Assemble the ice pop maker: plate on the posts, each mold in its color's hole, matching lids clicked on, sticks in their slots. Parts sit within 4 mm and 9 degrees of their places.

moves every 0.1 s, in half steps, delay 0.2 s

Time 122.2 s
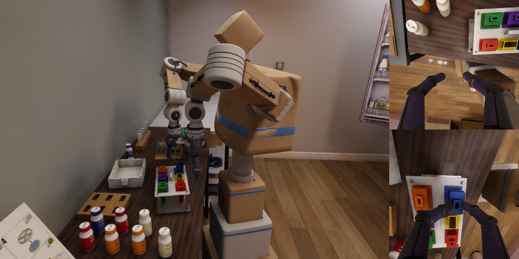C521 R480634514507600501599493512013t500491645i500521647e472534559 L499612450500600500489500599035t500526646i500475646e518515408

hold
R497498499498500504500
R492500498497498507500
R494502499497498507500
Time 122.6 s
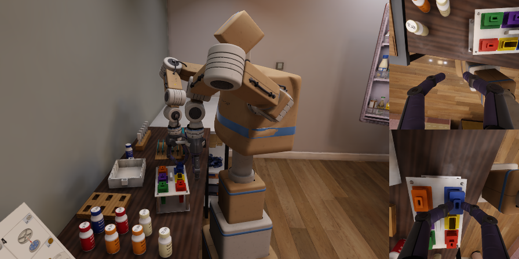C521 R480634514507600501599493512013t500491645i500521647e472534560 L499612450500600500489500599035t500526646i500475646e518515408

R498504501
R502508503
R502512503
R504512502
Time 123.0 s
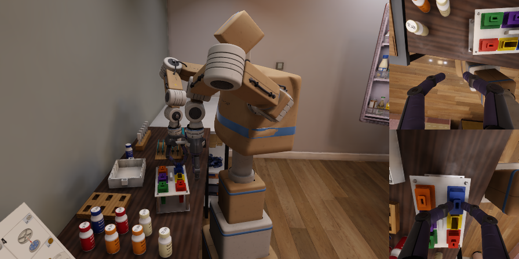C521 R478635513504600500599496513013t500491645i500521647e472534559 L499612450500600500489500599035t500526646i500475646e518515408

R503512501
R503512501
R502516503
R502522503
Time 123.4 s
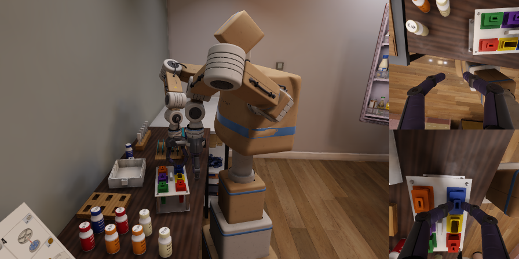C521 R478637513504600500599496513013t500491645i500521647e472536559 L499612450500600500489500599035t500526646i500475646e518515408

R502526503
R504526502
hold
hold
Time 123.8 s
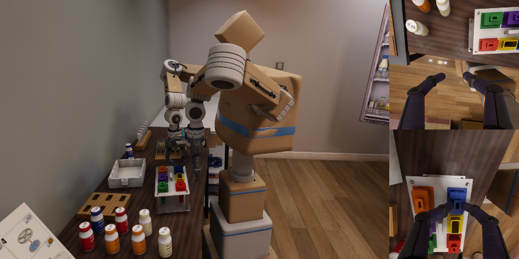C521 R478638513504600500599496513014t500492644i500522646e472537559 L499612451500600500489500599035t500526646i500475646e518515408

R505514504t500507497i500482495
R505506504t500499500i500488498
R504500502t500491501i500495500
R502492503t500488502i500499501
R502474506t500488502
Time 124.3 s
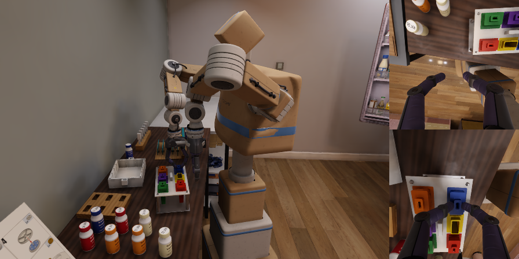C521 R478638513504600500599496513014t500491644i500521646e472537559 L499613450501600500489500599035t500526646i500475646e518515408

R498458511498502501500
R487458523497502499500t500498500
R475466541496502501500t500501500
R461476560494504502500i500498499e484476569
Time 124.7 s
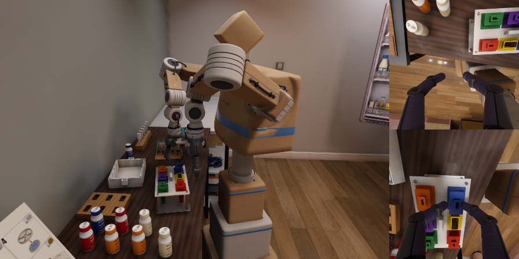C521 R478633514504600499599496512026t500479646i500521647e472534561 L499612450500600500489500599035t500526646i500475646e518515408

R449482578496504501500i500495498e484478581
R440486593496504501500i500492497
R439490596494502502500i500490497
R441494598495504503500i500489497
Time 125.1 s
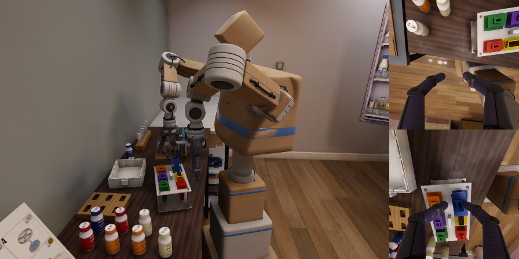C521 R470628524504600494600497509031t500480646i500527649e468529575 L499612450500600501489500599035t500526646i500475646e518515408

R442498600495504503500i500488496
R445498597494504502500
R449498597494504502500i500501501
R454496601492506503500i500504502e520520595
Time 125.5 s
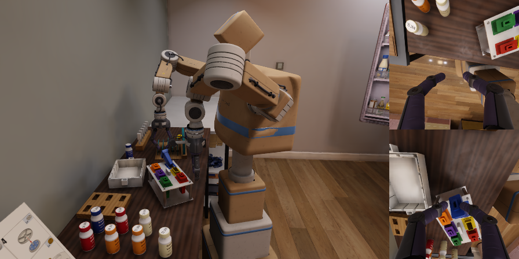C521 R457627544503599489600498507021t500480646i500517646e467528597 L499612451501600500489500599035t500526646i500475646e518515408

R459496604492506503500i500504502e526532596
R467496604494504502500i500503501e531526585
R471496607494504502500e536526579
R478496607492504503500i500501500e543526577
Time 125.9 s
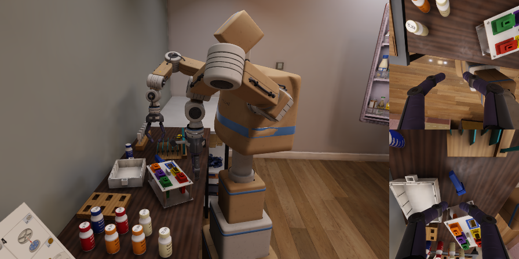C521 R446626565501599483600500503023t500480646i500518646e472532618 L499612451500600500489500599035t500526646i500475646e518515408

R486498608492506503500
R495496607494506502500
R504494606494504502500e551520557
R512496608495504503500
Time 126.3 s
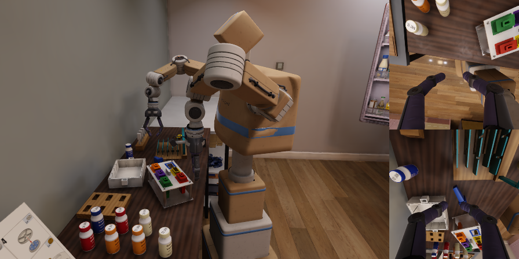C521 R441626588499597477600501500024t500480646i500520647e481537636 L499612451500600500489500599035t500526646i500475646e518515408

R521496606495504503500
R527494605494506502500
R533496603492506503500
R539496601492504503500
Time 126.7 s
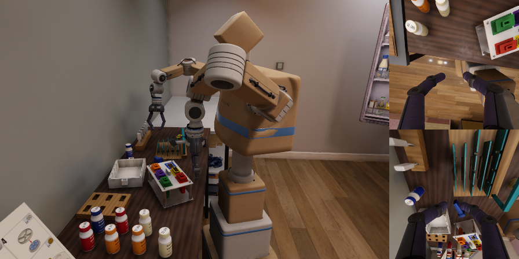C521 R442626611496596472600503497024t500480646i500520647e494541648 L499612451500600500489500599035t500526646i500475646e518515408

R544496598494504502500
R550496599494504502500
R552496595494504502500
R554502594494504502500
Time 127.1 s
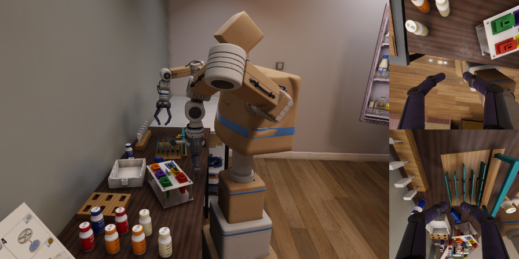C521 R450625633494594466600504492024t500480646i500520647e507546656 L499612451501600500489500599035t500526646i500475646e518515408

R554510591494504502500
R555524586494506502500
R553540582495506503500
R546560572497504502500
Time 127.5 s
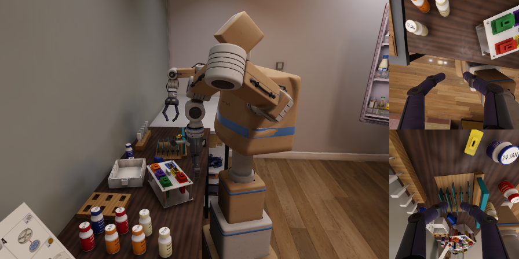C521 R460626653491592461599505489024t500480646i500520647e514550659 L499612451500600500489500599035t500526646i500475646e518515408

R537574559497504502500
R526584543497504502500e475534488
R518588527495504503500e491546490
R513582513495504503500e500552493
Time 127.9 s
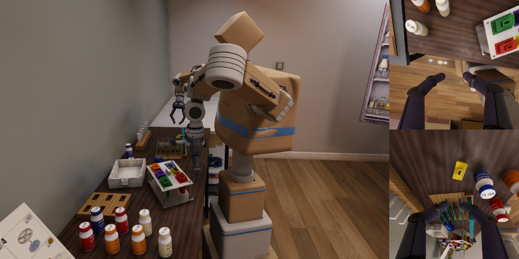C521 R469639669488589457599506485024t500480646i500520647e510553658 L499612451500600500489500599035t500526646i500475646e518515408

R511564502e503548493
R502534496499504503500
R501512494
hold
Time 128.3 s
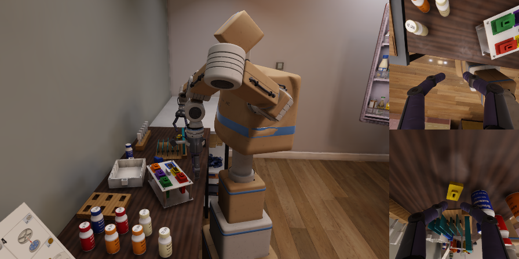C521 R472656673486588454598506483024t500480646i500520647e509563656 L499612451501600500489500599035t500526646i500475646e518515408

hold
hold
hold
R502496496
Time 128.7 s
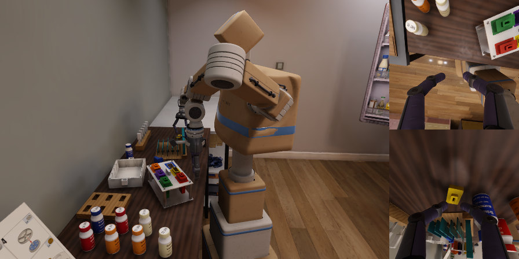C521 R472658673485587454598507482024t500480646i500520647e509564656 L499612451501600500489500599035t500526646i500475646e518515408

R503494493
R503494493
hold
R502496496
hold
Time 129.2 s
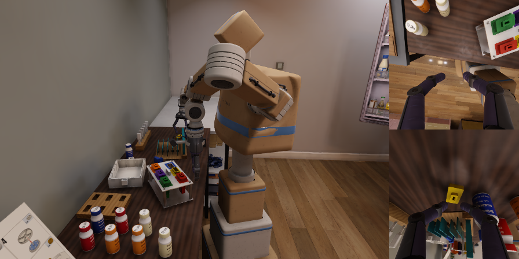C521 R472657672485587454598507482024t500480646i500520647e510563656 L499612451501600500489500599035t500526646i500475646e518515408

hold
R503506501
R503516501500498500500
R504516499
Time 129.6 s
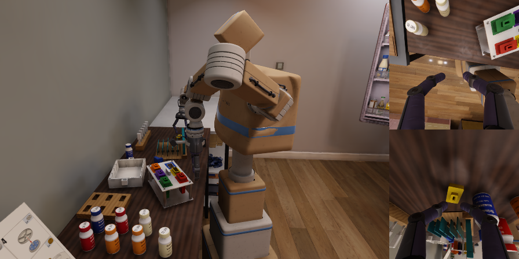C521 R472658672485587454598507482024t500480646i500520647e510563656 L499612451501600500489500599035t500526646i500475646e518515408

R503510498
hold
R503498498
hold
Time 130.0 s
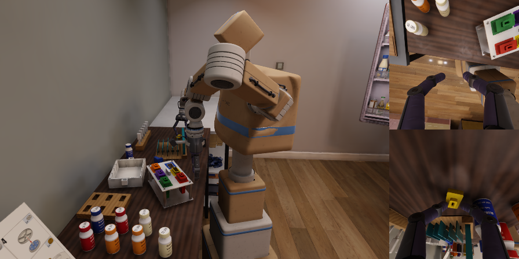C521 R472661672486587454598507483024t500480646i500520647e509567655 L499612451501600500489500599035t500526646i500475646e518515408

hold
Rt500506500i500495500
hold
Rt500506500i500495500
Rt500502499i500497499
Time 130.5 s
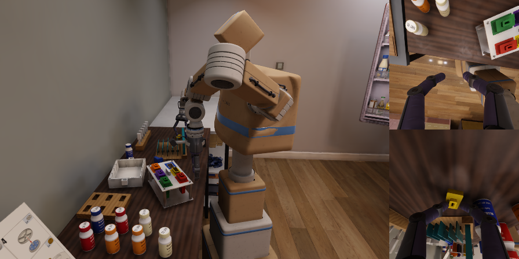C521 R472661672485587454598507482019t500483646i500518647e509567655 L499612451501600500489500599035t500526646i500475646e518515408

Rt500505498i500492497
Rt500508496i500487495
Ri500488495
Rt500505498i500493497
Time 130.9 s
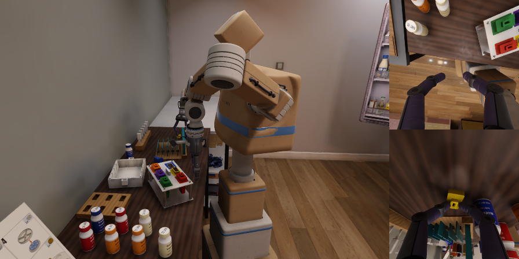C521 R472661672485587454598507482016t500485646i500516647e509567655 L499612451501600500489500599035t500526646i500475646e518515408

hold
hold
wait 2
R501464497
R499430496501498502500
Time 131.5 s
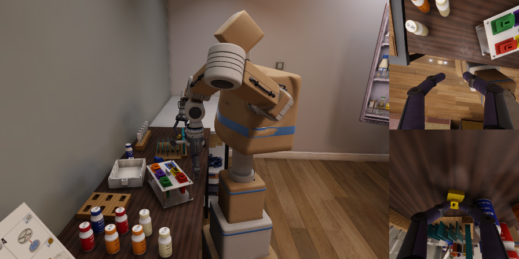C521 R472661672486587454598507482016t500485646i500517647e509567655 L499612451501600500489500599035t500526646i500475646e518515408

R497410488501494502500i500492497
R489402473500490500500t500506497i500490496e478462496
R475408452499488498500t500507497i500488495
R463422431496486498500t500508497i500487495
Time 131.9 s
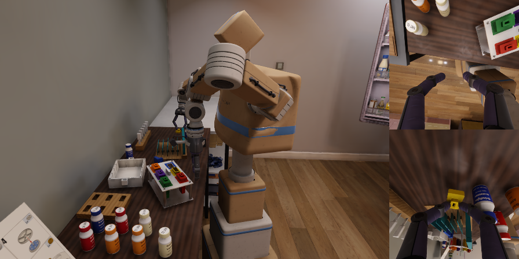C521 R471648671486588455598508485016t500485646i500517647e510557657 L499612451500600500489500599035t500526646i500475646e518515408

R455444415496484498500t500510496i500485494
R448458405499484498500t500511496i500484493
R446472402500486500500t500509497i500486495
R446484399500486500500t500508497i500488495
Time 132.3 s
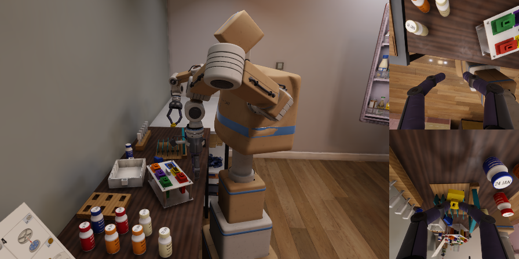C521 R462633657491588453600508495016t500485646i500516647e508552657 L499612451501600500489500599035t500526646i500475646e518515408

R447490396497486499500t500507498i500489496
R450492394498486501500t500506498i500491497
R455492393498486501500t500507497i500489496
R459492393498488501500t500506498i500491497
